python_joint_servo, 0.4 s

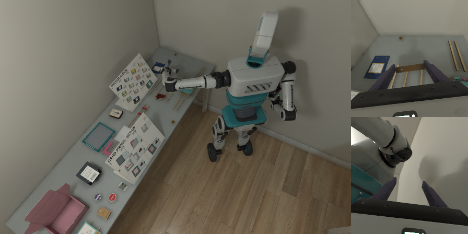R joints -57 -5 12 107 -8 108 -133, 116 -242 250, 41 18 89, 60 -79 -12, 90. L joints 69 88 -96 87 -38 23 -65, 527 498 93, 71 -29 -64, -39 -92 0, 99. Torso joints 386. Base. Camera -860 602 1487, 53 -3 -85, -15 -99 -6
right.servo_j([-0.993, -0.084, 0.216, 1.867, -0.135, 1.878, -2.321])
right.gripper.move(0.090)
left.servo_j([1.199, 1.532, -1.679, 1.519, -0.667, 0.402, -1.128])
left.gripper.move(0.099)
torso.move(0.386)
base.move(0.000, 0.000, 0.000)

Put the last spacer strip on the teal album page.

right.servo_j([-0.994, -0.084, 0.216, 1.868, -0.136, 1.878, -2.321])
left.servo_j([1.238, 1.765, -1.810, 1.784, -0.509, 0.413, -1.421])
left.gripper.move(0.089)
